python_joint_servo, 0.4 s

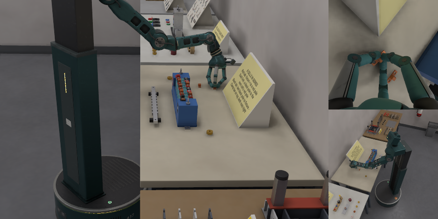R joints 30 40 57 -21 -69 167, 486 -358 19, -42 -30 -86, -86 44 26, 5, tips 0 -15 151, 3 2 150, -13 7 152. Torso joints 643. Base. Camera -1078 -1662 856, 61 66 -44, 74 -67 3
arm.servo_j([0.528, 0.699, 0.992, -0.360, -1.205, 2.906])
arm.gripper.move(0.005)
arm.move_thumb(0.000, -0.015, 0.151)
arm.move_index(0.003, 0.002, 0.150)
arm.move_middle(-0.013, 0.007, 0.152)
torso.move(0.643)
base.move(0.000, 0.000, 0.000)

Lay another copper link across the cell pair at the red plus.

arm.servo_j([0.515, 0.664, 1.143, -0.375, -1.308, 2.832])
arm.gripper.move(0.000)
arm.move_thumb(0.000, -0.007, 0.148)
arm.move_index(-0.004, -0.002, 0.146)
arm.move_middle(-0.001, 0.000, 0.146)
